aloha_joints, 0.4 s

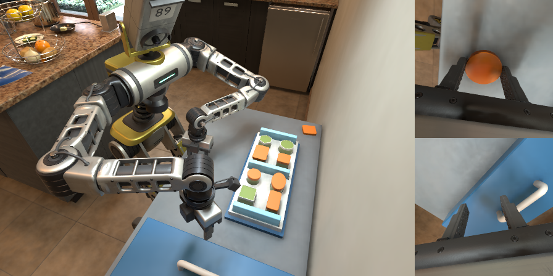R joints 97 53 -91 89 -86 94 -36, 487 -294 165, 0 0 -100, 95 -31 0, 55. L joints 72 12 -98 121 69 -89 38, 249 -10 14, 0 0 -100, 95 32 0, 59. Torso joints 355. Base. Camera 698 -541 767, -44 59 -68, 80 60 0
[1.254, 0.218, -1.712, 2.110, 1.201, -1.555, 0.671, 0.53, 1.690, 0.922, -1.595, 1.553, -1.502, 1.646, -0.621, 0.50, 0.355, 0.000, 0.000, 0.000]

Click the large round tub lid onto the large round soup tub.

[1.288, 0.249, -1.670, 2.132, 1.252, -1.576, 0.650, 0.44, 1.690, 0.922, -1.595, 1.553, -1.502, 1.646, -0.621, 0.50, 0.355, 0.000, 0.000, 0.000]
